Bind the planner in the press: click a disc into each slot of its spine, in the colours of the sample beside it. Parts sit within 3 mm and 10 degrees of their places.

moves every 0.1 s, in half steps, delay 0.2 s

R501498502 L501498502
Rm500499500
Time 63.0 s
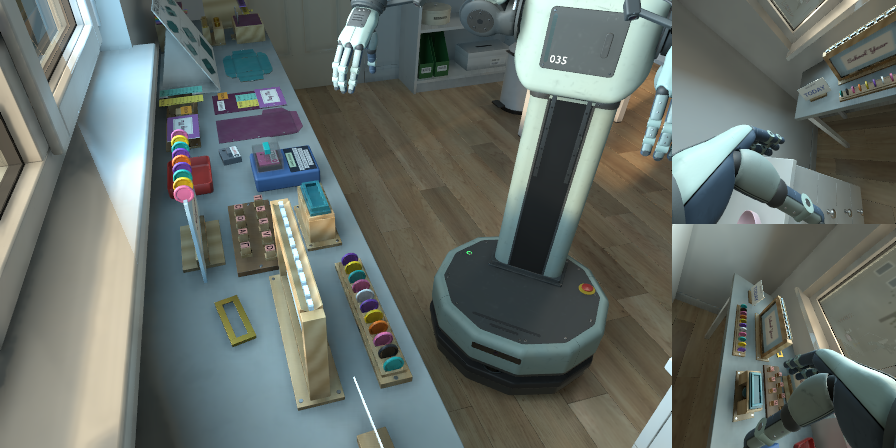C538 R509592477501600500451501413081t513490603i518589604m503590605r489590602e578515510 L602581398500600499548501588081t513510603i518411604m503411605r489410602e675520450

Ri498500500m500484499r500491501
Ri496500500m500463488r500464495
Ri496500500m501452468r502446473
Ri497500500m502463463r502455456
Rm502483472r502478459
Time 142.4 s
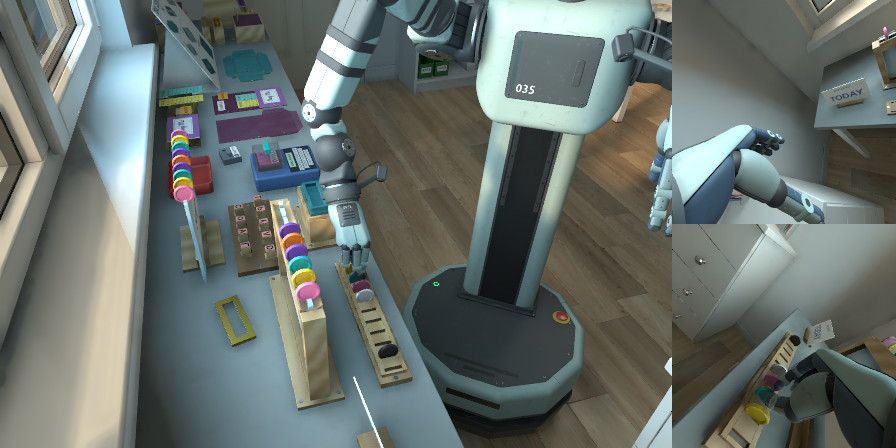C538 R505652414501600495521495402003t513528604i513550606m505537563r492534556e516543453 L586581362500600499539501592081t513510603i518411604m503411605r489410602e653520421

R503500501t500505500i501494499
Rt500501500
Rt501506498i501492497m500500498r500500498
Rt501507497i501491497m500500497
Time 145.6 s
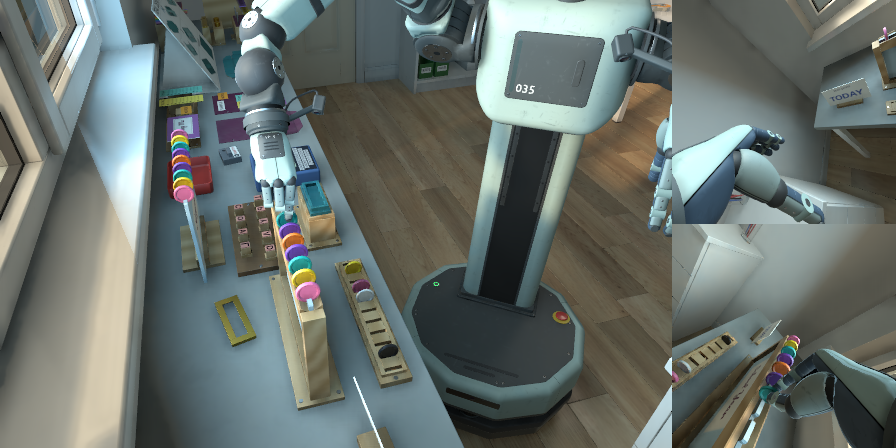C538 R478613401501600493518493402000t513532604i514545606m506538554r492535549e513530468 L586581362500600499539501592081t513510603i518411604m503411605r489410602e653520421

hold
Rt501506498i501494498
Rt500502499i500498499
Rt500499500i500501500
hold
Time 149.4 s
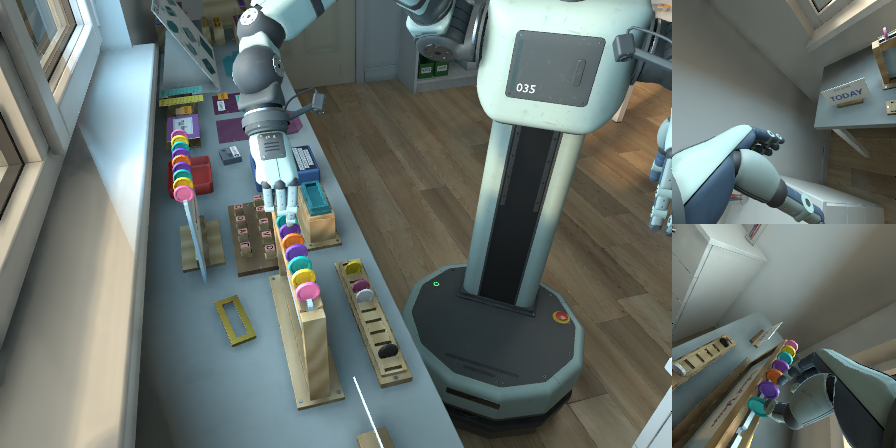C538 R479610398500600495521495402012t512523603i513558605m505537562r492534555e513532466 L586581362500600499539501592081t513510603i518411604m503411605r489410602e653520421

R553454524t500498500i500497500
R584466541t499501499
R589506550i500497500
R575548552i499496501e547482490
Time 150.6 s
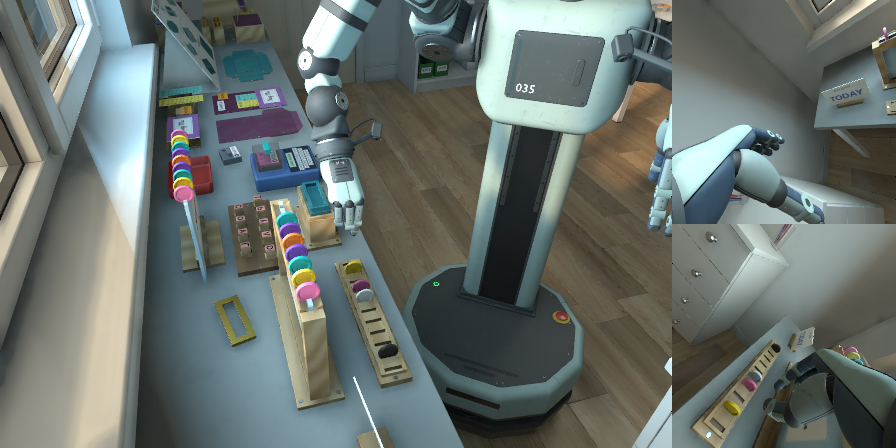C538 R503635418501600495521495402007t513524604i514548604m505537561r492534554e520530462 L586581362500600499539501592081t513510603i518411604m503411605r489410602e653520421

R501530504i500498500
Rt500506498i501494498m500500498r500500498
Rt500503500i500499500m500499500r499500500
Rt500501500i500502500
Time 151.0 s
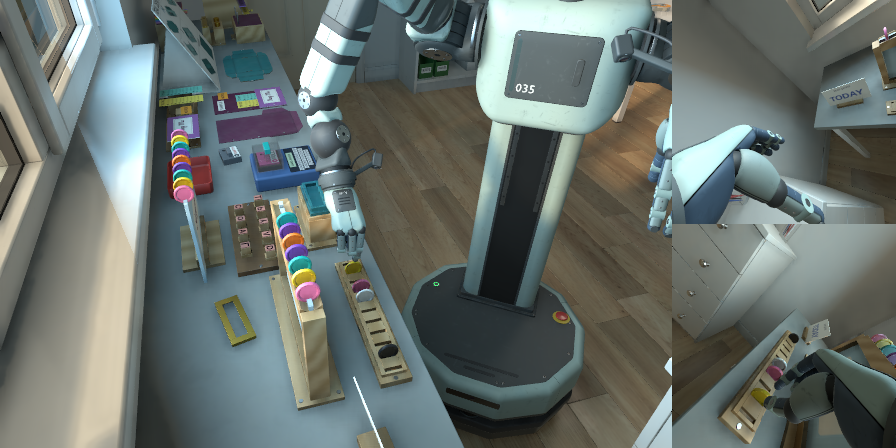C538 R504649420501600495521495402005t513526605i513550605m505537563r492534556e513540457 L585581362500600499539501592081t513510603i518411604m503411605r489410602e653520421

R503500501m500500501r500500501
R500508500
R500516500
R500522500
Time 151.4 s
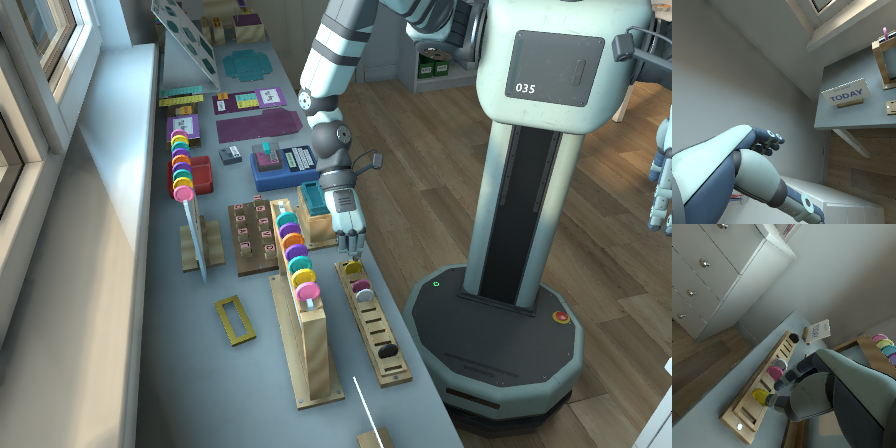C538 R504649420501600495521495402002t513529605i514549605m505536563r491534555e513540457 L586581362500600499539501592081t513510603i518411604m503411605r489410602e653520421

R501522502t500502500
R501512502t500505500i500497501
R503504501t500505500
Rt499505500i500495500
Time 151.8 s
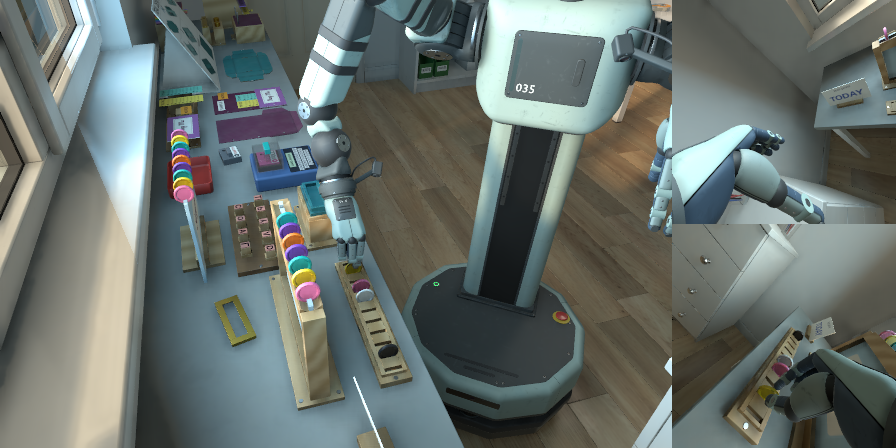C538 R503653420501600495521495402003t513528605i514550605m505537563r492534556e511543456 L586581362500600499539501592081t513510603i518411604m503411605r489410602e653520421

Rt500505500i501493499
Rt500503499i501495499
Rt501507497i501491497m500500497r500500498
R501496502
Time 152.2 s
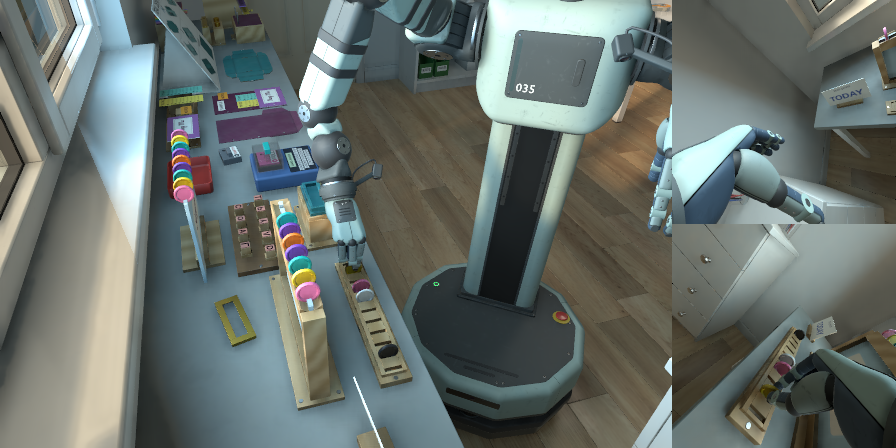C538 R504654420501600495521495402000t513533605i513547606m505537563r492534556e511544456 L586581362500600499539501592081t513510603i518411604m503411605r489410602e653520421

R501482502t501510497i501491497r500500497
R501460502m500500497
R500432500r500500498
R497408497
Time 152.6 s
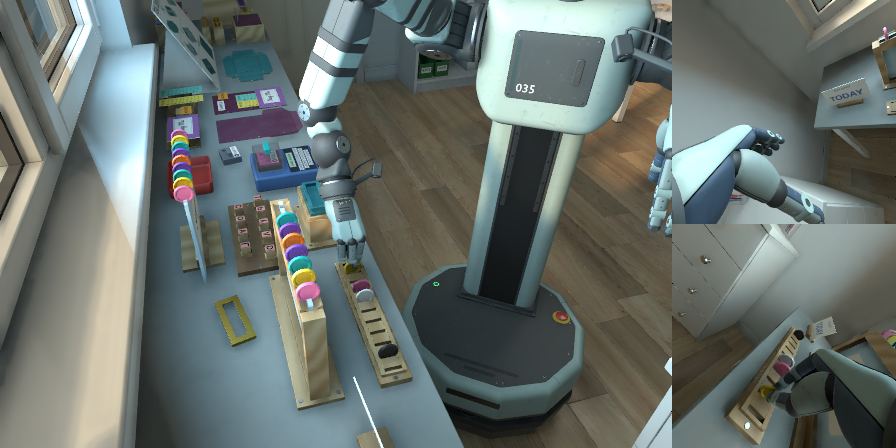C538 R504653420501600495521495402000t513533605i514546606m505537560r492534554e512543456 L586581362500600499539501592081t513510603i518411604m503411605r489410602e653520421

R493394492i502490497m500500497r500500498
R488390489e551436537
R482390485
R476392481m500500498r500501498
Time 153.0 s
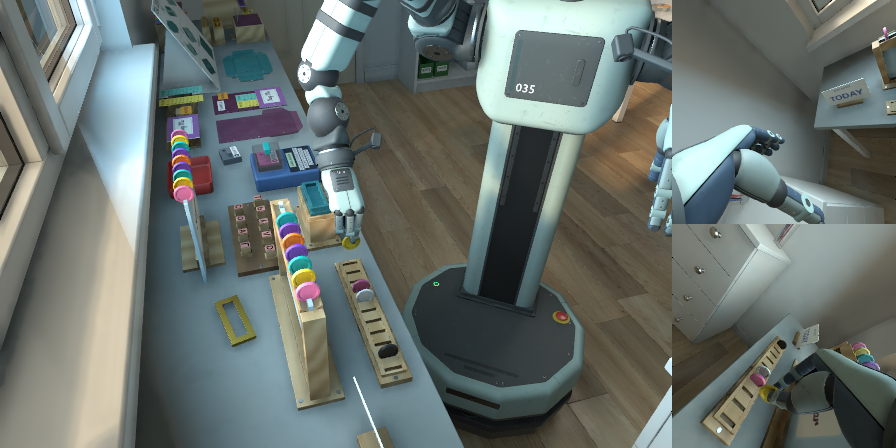C538 R503635419501600495521495402000t513533605i513546606m505537557r492534552e519530463 L586581362500600499539501592081t513510603i518411604m503411605r489410602e653520421

R461400478
R444414473
R423450472
R410486472
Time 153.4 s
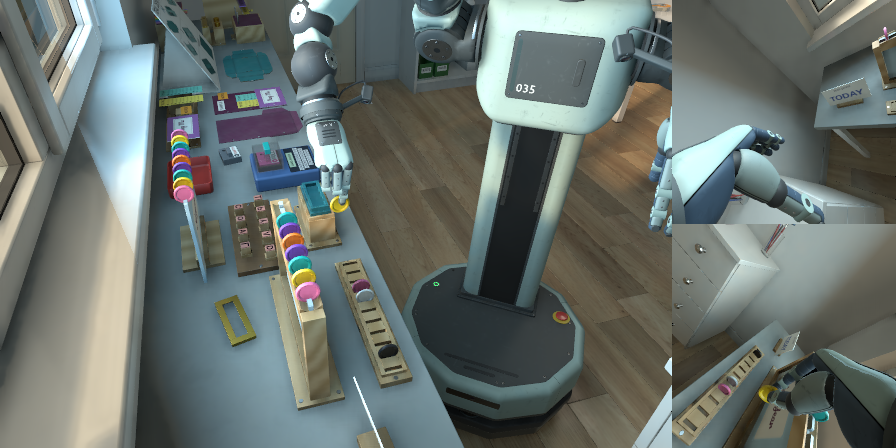C538 R497612414501600495521495402000t513533605i514546606m505537554r492535549e526520471 L586581362500600499539501592081t513510603i518411604m503411605r489410602e653520421

R425514479
R451522487
R477514495
hold
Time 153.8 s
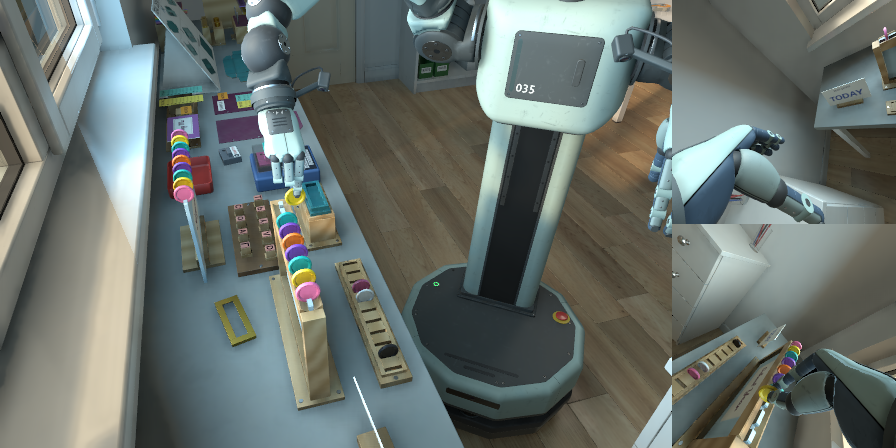C538 R480608409502600495521495402000t513533605i514546606m505537554r492535549e515525472 L585581362500600499539501592081t513510603i518411604m503411605r489410602e653520421

hold
hold
R503500501494508500500
R503502501489514498500
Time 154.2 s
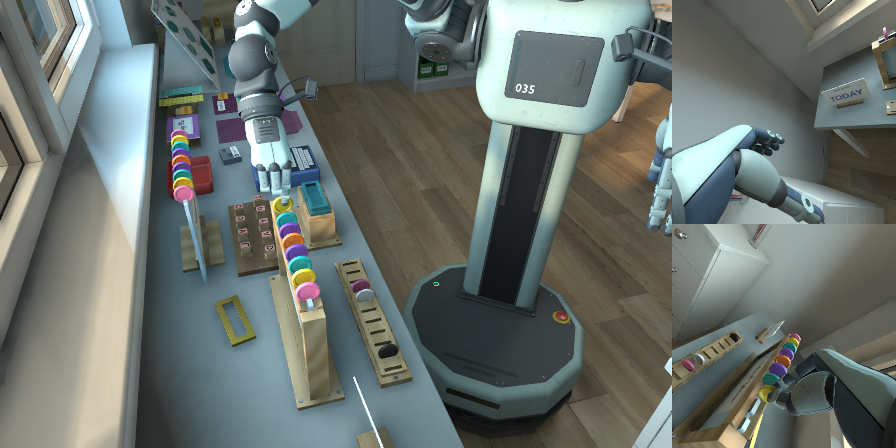C538 R477609408501600495521495402000t513533605i514546606m505537554r492535549e512528472 L586581362500600499539501592081t513510603i518411604m503411605r489410602e653520421

R503506503
R503510501t503509497i501491497r500501499
R503512501
R503510501
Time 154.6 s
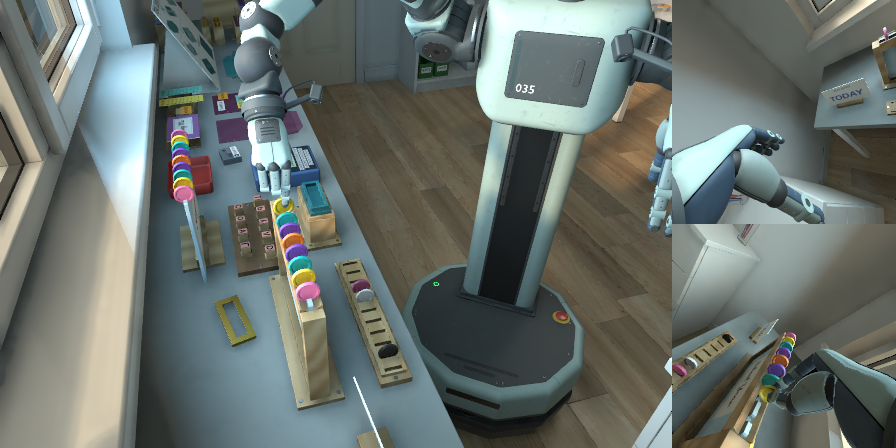C538 R477610408502599490515490402000t513533605i514546606m505537554r492535549e512527472 L586581362500600499539501592081t513510603i518411604m503411605r489410602e653520421

hold
hold
hold
hold
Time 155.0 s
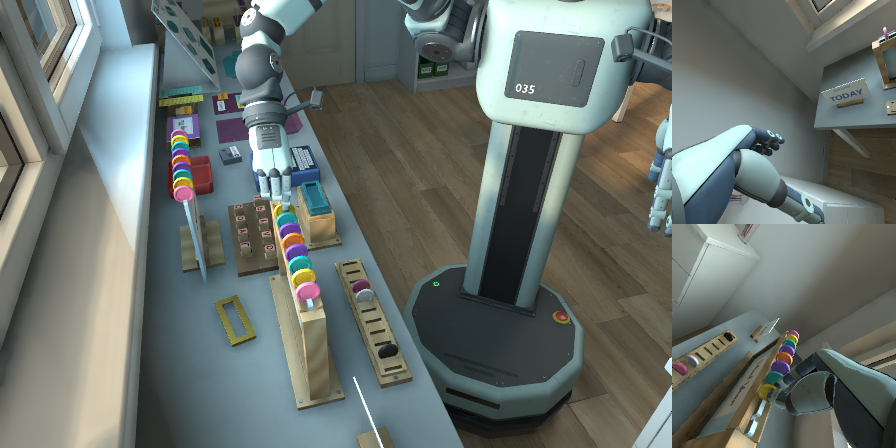C538 R477613408502599490515490402000t514533605i514546606m505537554r492536548e512528472 L586581362500600499539501592081t513510603i518411604m503411605r489410602e653520421

Rt501507498i501493498
Rt500502499i500498499
Rt500499500i500501500
hold
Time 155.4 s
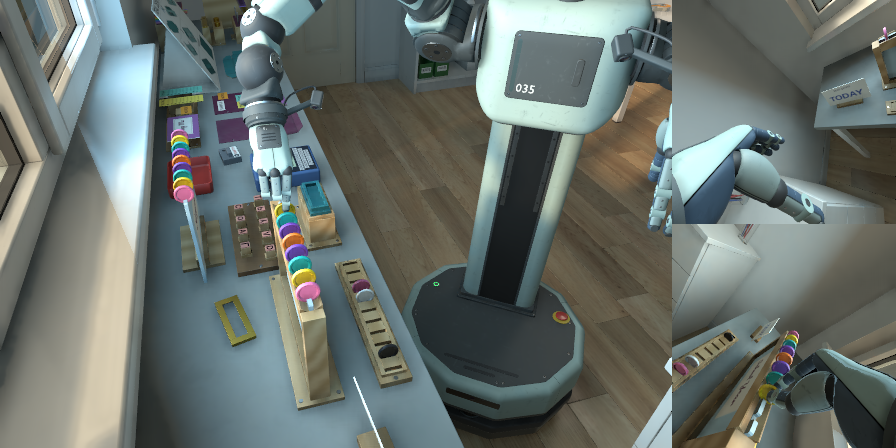C538 R477613408502599490515490402000t514533605i514546606m505537554r492536548e512528472 L586581362500600499539501592081t513510603i518411604m503411605r489410602e653520421

Rt500499500
Ri500501500
Rt501497500i500503500
Rt500494499i499506499m500500502r500499502
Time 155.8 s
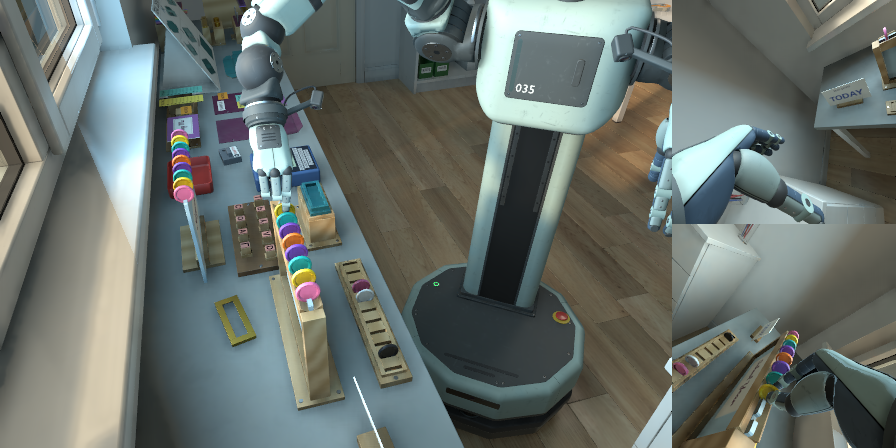C538 R477613408502599490515490402000t514532605i514548606m505537554r492536548e512528472 L586581362500600499539501592081t513510603i518411604m503411605r489410602e653520421

Ri499505499m500500504r500499504
Rt499497499i499503499r500499505
Rt499499500i499500500m500500502r500499505
R501490502m500500502
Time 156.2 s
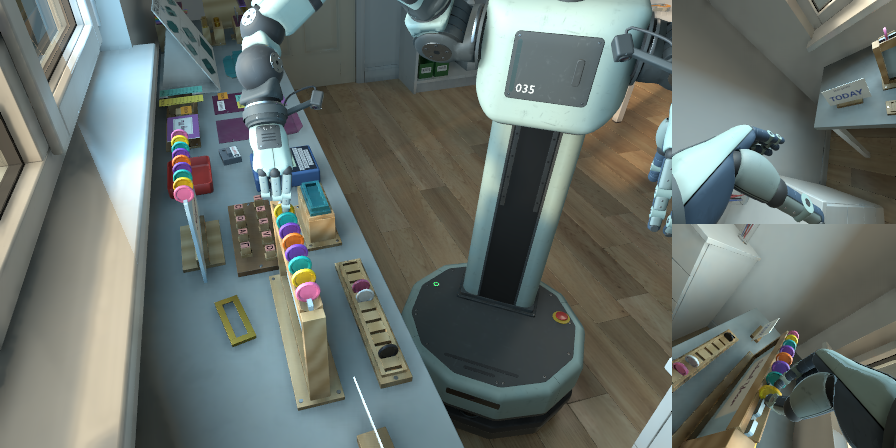C538 R477613408502599490515490402005t514527604i514552606m505537556r492535550e512528472 L586581362500600499539501592081t513510603i518411604m503411605r489410602e653520421

R502482499t499497500i499502500r500499502
R502478495503498501500t500494500i500506500m500500502r500500501
R505478490505494502500t500495500m500500502r500500501
R508488480507492502500i500504500m500500502
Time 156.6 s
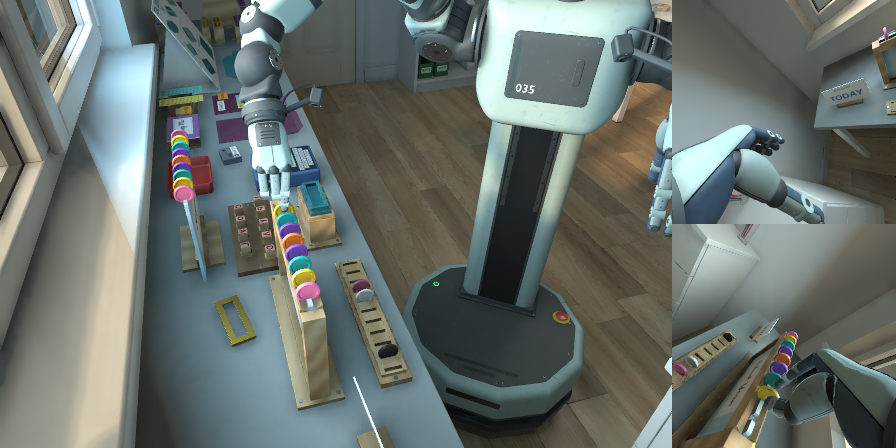C538 R477611408502599490515490402007t513526604i513553606m505537559r492534555e512527472 L586581362500600499539501592081t513510603i518411604m503411605r489410602e653520421

R509500476507492502500m500500502
R507502483
R504500494500498500500m500500501
Rm500500501
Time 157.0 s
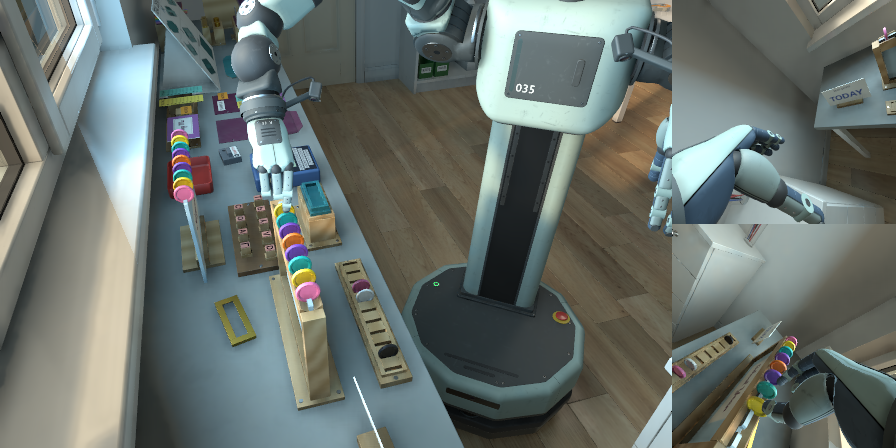C538 R478609404501600495520495402014t513521604i513558606m505537561r492534555e513528470 L586581362500600499539501592081t513510603i518411604m503411605r489410602e653520421

hold
R501498504
hold
hold
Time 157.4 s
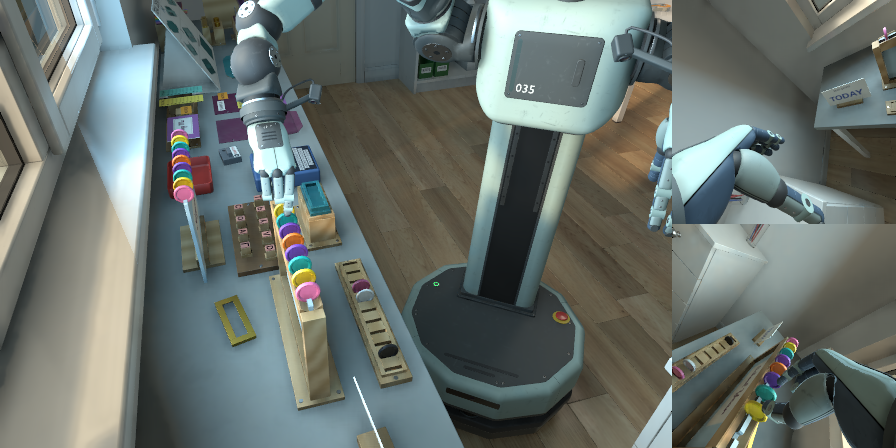C538 R478609403501600495521495402014t513521604i513558606m505537562r492534555e513529469 L586581362500600499539501592081t513510603i518411604m503411605r489410602e653520421

R501498504
hold
hold
hold
R503504501
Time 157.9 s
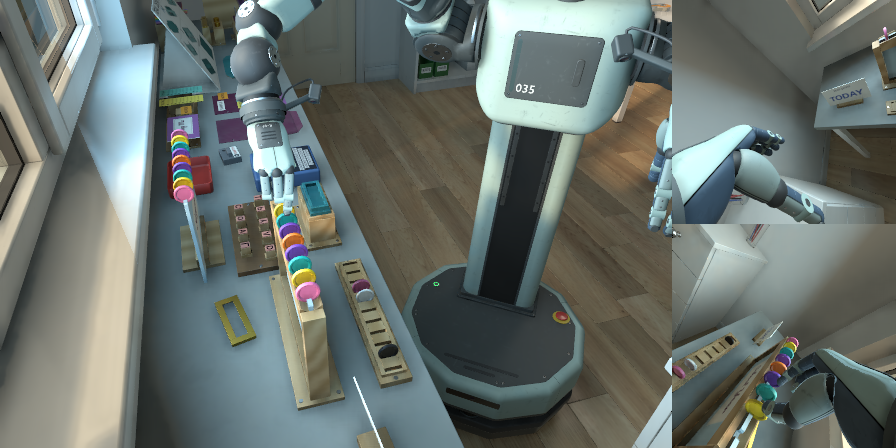C538 R478609404501600495521495402014t513521604i513558606m505537562r492534555e513529470 L586581362500600499539501592081t513510603i518411604m503411605r489410602e653520421

R501510502
R499516504
R498518507
hold
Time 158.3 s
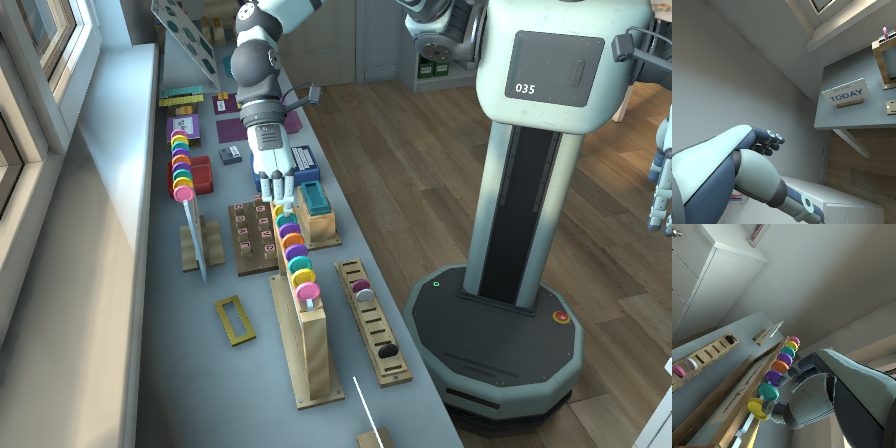C538 R478610404501600495521494402014t513521604i513558606m505537562r492534555e513529469 L586581362500600499539501592081t513510603i518411604m503411605r489410602e653520421

Rt500497501
Rt500496502
R501516502t500495502
R501512504t499494502
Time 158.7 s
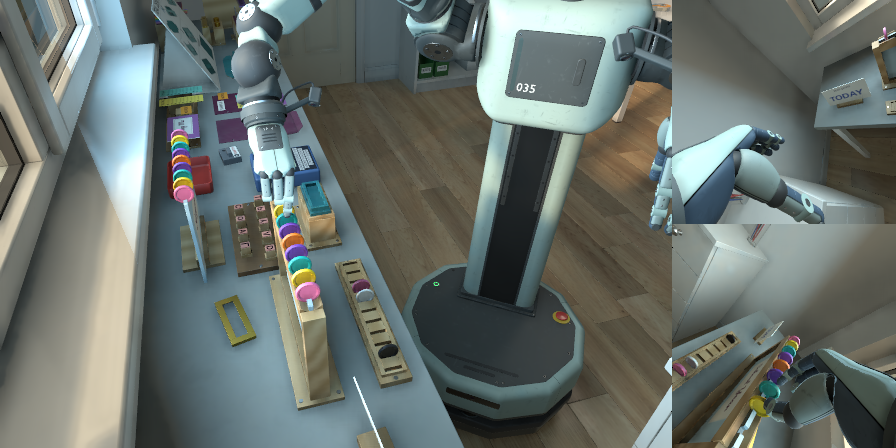C538 R478610404501600494521494402011t513524603i513558606m505537562r492534555e512530469 L586581362500600499539501592081t513510603i518411604m503411605r489410602e653520421

R508490504
R519466506t500497501i500497500
R553454513t500501500i500494500
R586466523
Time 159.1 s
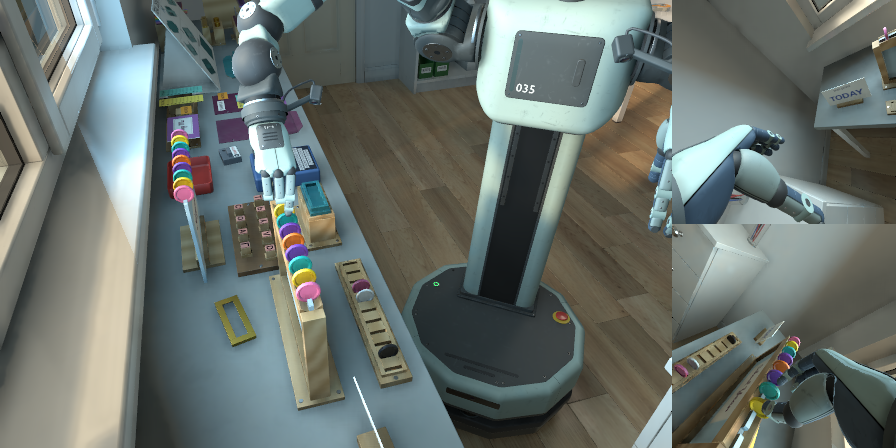C538 R479609404501600495521495402016t512519605i513558606m505537562r492534555e513529470 L585581362500600499539500592081t513510603i518411604m503411605r489410602e653520421

R597504524i500494500
R587548519t501507499i501496499m500500499r500500499
R565582509t500503500i500498500m500499500r499500500
R541600503t500505500i500499500m500500501r500500501
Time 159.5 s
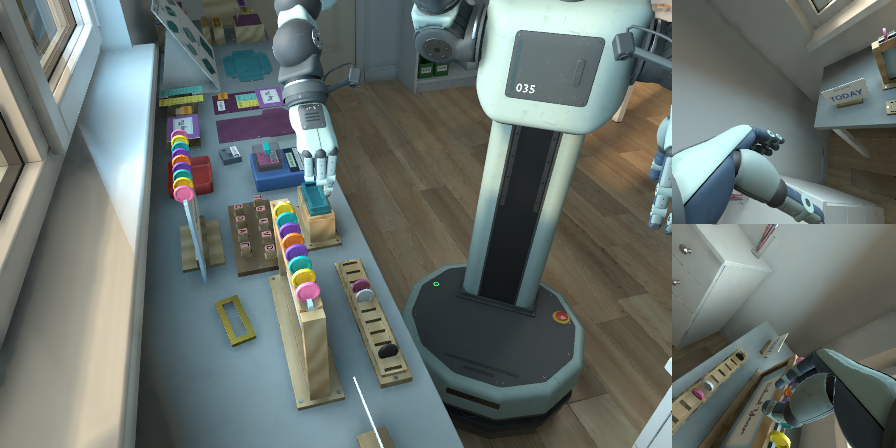C538 R495606408501600494521494402011t512521605i513552606m505537562r492534555e525520472 L586580362500600499539501592081t513510603i518411604m503411605r489410602e653520421

R528608501t500502500i500498500m500500501r500500501
R524606502t500507498i501493498m500500498r500500498e478558442
R520604502t500503500i500501500m500500499r500500499
R515600501i500502500
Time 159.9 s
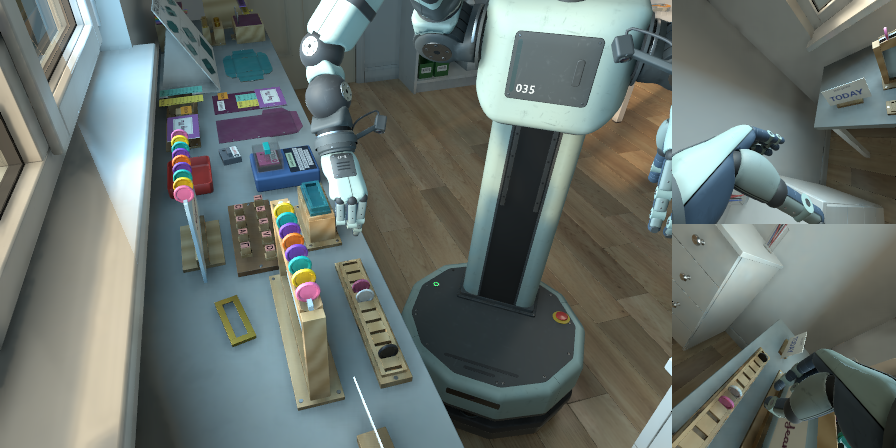C538 R504628408501600495521495402004t513526605i513549605m505536563r492534556e526526463 L585581362500600499539501592081t513510603i518411604m503411605r489410602e653520421

R509580501m500500501r500500501
R503556503
R503528503
hold
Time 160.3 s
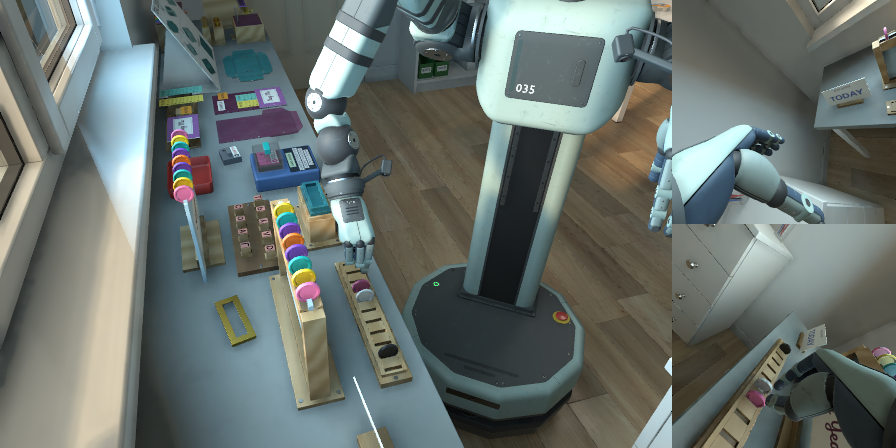C538 R506647408501600495521495402002t513529605i514550605m505536562r491534555e520539453 L586581362500600499539501592081t513510603i518411604m503411605r489410602e653520421

hold
R500498500
hold
R501500502
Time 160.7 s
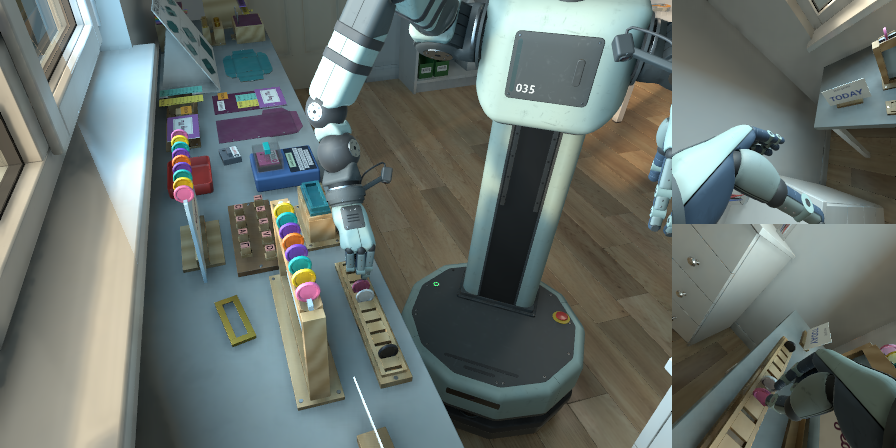C538 R507649409501600495521495402002t513529605i514550605m505536562r491534555e519541452 L586581362500600499539501592081t513510603i518411604m503411605r489410602e653520421

R500508500
R499518498
R499522498
R500520500t500503500
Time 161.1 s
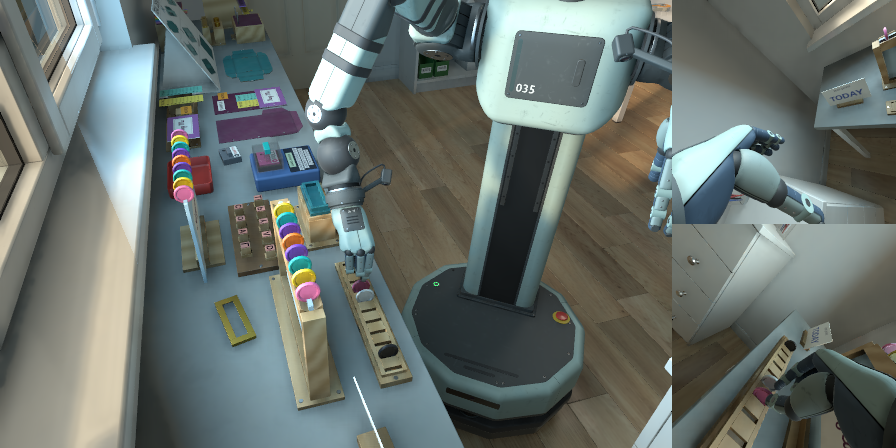C538 R506650408501600495521495402002t513529605i514550605m505536562r491534555e519542452 L586581362500600499539501592081t513510603i518411604m503411605r489410602e653520421

R500514500t500506500i500497501
Rt500506500
R503500501t500506500i500495500
Rt500502499i500495499
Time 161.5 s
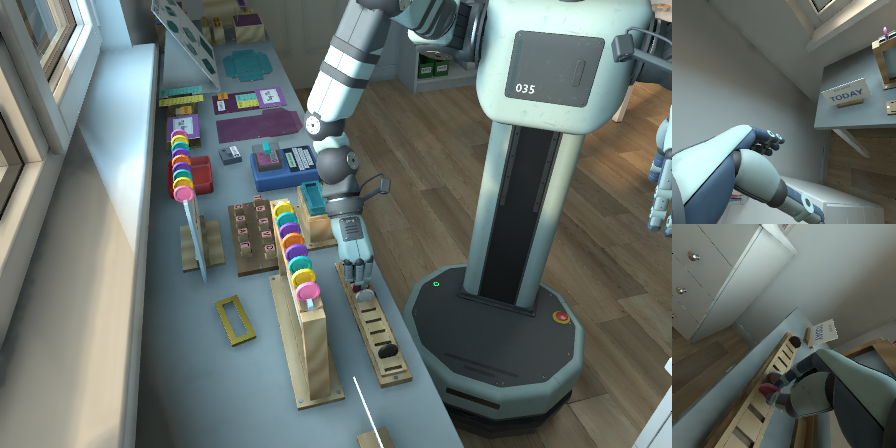C538 R506654408501600495521495402000t513532605i513549606m505536562r491534555e517546450 L586581362500600499539501592081t513510603i518411604m503411605r489410602e653520421

Rt501506498i501493498m500500499r500500499
Rt501508497i502491497m500500497r500500497
R501496502t501509497
R501484502t501509497i501491497m500500497
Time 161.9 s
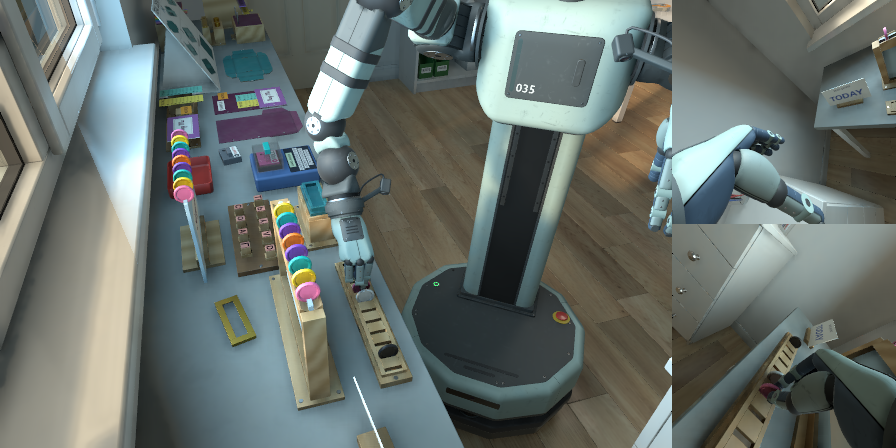C538 R506654408501600495521495402000t512533605i513547606m505536562r491534555e517546450 L586581362500600499539501592081t513510603i518411604m503411605r489410602e653520421

R501468502m500500497r500500498
R498442505r500500498
R494422508
R492408513m500500497r500500498
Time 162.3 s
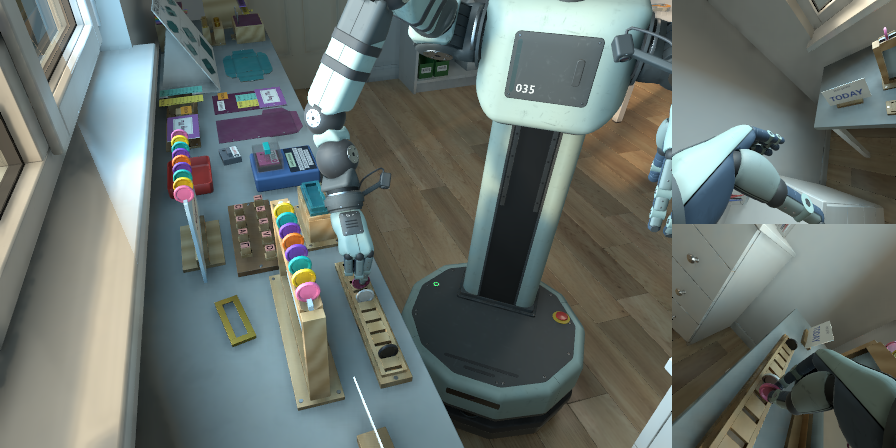C538 R506650408501600495521495402000t512534605i513547606m505537558r491534552e518543451 L586581362500600499539501592081t513510603i518411604m503411605r489410602e653520421

R487404517
R480402522
R477404525m500501499r500501499
R469406526
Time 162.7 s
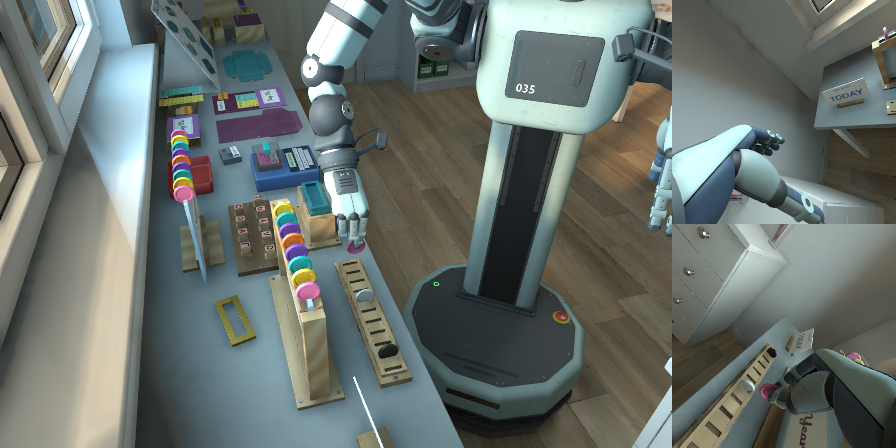C538 R504631411501600495521495402000t512534605i513547606m505537555r491534550e523530460 L586581362500600499539501592081t513510603i518411604m503411605r489410602e653520421

R460410526
R445422519
R430440511
R417472499
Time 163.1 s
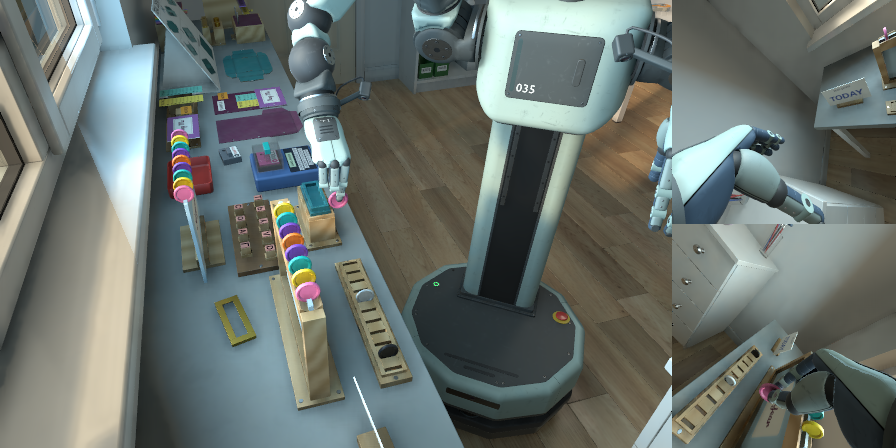C538 R496611416501600495521494402000t512534605i513547606m505538555r491535549e526520472 L586581362500600499539501592081t513510603i518411604m503411605r489410602e653520421

R418498488
R435516489
R459520493
R482512498
